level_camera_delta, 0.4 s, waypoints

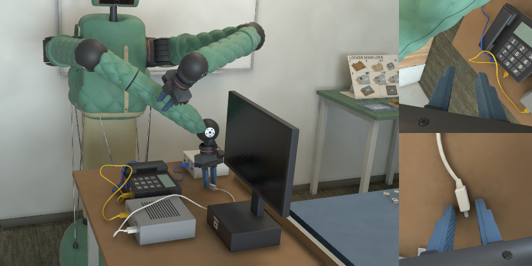R 83 808 1819, 10 99 -11, -72 0 -69, 27. L -98 467 1690, -47 74 49, 47 68 -57, 29. Base. Camera 828, 2 32 95, 100 -5 0

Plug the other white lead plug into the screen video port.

R500500499500500500473 L500501499500500500500 B500500500
